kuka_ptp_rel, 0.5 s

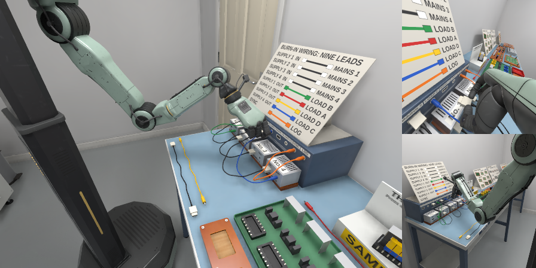R joints 57 27 98 -20 -88 58, 408 -583 142, 33 -13 -94, -40 -92 -1, 7, tips 23 37 128, 24 74 131, 8 54 76, -14 52 68. Torso joints 671. Base. Camera -209 -826 547, 64 55 -53, 63 -77 -4

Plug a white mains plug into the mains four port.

PTP_REL {A1 -2.89, A2 5.73, A3 -14.80, A4 -7.27, A5 3.63, A6 13.72}
GRIP(0.0)
